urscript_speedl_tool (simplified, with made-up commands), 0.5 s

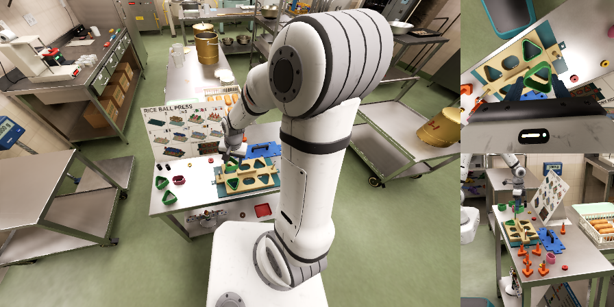R 11 585 415, -1 100 0, -97 0 23, 57. Camera 735, 0 78 62, 100 0 0

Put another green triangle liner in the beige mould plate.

speedl(in_tool([-0.133, -0.176, 0.059, 0.00, 0.00, 0.12]), a=5)
rq_move(128)
